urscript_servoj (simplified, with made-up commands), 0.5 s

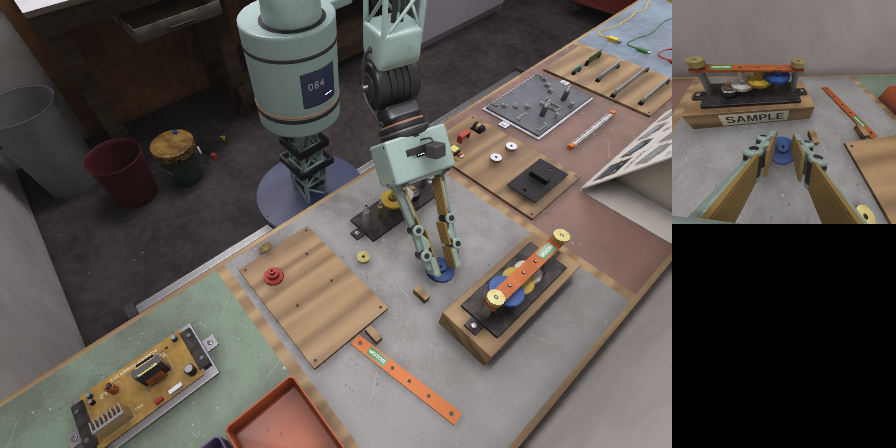R joints 16 48 130 0 -43 0, 815 -226 35, 69 -20 -70, -28 -96 0, 31. Torso joints 167. Camera 1000 -601 648, -49 36 -79, 63 77 -4
servoj([0.2807, 0.8305, 2.2670, -0.0014, -0.7512, 0.0053])
rq_move(211)
set_torso([0.167])

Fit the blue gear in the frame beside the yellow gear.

servoj([0.2807, 0.8303, 2.2676, -0.0016, -0.7526, 0.0055])
rq_move(255)
